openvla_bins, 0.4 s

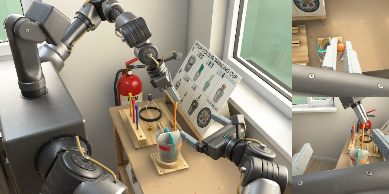R 159 85 970, -55 -36 75, 82 -42 40, 110. L 110 -1 1205, 52 72 46, 2 52 -85, 12. Base. Camera 947, -2 -85 -52

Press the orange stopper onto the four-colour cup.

128 128 128 128 128 128 255 129 180 161 128 128 128 0 128 128 128
